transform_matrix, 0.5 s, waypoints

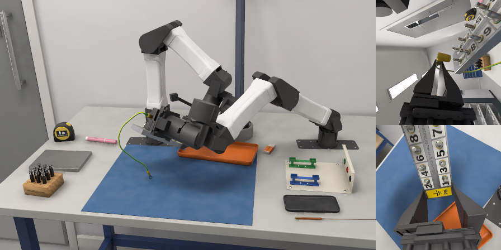R 229 -193 935, 47 -47 -75, -72 -69 -2, 60. L 310 -248 1056, -50 -86 14, 38 -36 -85, 10. Camera 1370 -10 1513, -90 -12 -41, -11 99 -4
right matrix: 0.505 -0.724 0.469 0.229 -0.553 -0.689 -0.469 -0.193 0.663 -0.023 -0.749 0.935; gripper: 0.060
left matrix: -0.780 0.382 -0.496 0.310 0.367 -0.363 -0.856 -0.248 -0.507 -0.850 0.143 1.056; gripper: 0.010

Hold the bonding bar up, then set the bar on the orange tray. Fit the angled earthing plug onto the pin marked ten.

right matrix: 0.503 -0.726 0.469 0.229 -0.557 -0.687 -0.466 -0.192 0.661 -0.027 -0.750 0.936; gripper: 0.049
left matrix: -0.784 0.383 -0.489 0.311 0.363 -0.358 -0.861 -0.249 -0.504 -0.852 0.141 1.053; gripper: 0.005
